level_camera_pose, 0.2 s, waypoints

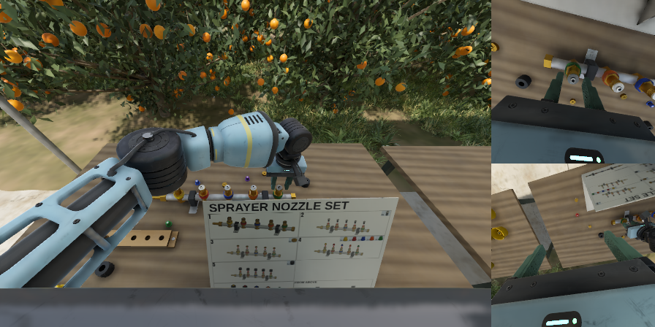R 414 101 196, 0 100 0, -100 0 0, 110. L 117 456 335, -1 100 0, -100 -1 1, 36. Base. Camera 570, 0 72 69, 100 0 0
R604525299500600500400500500110 L529614334499600500400499501036 B500500500

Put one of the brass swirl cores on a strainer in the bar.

L528609334
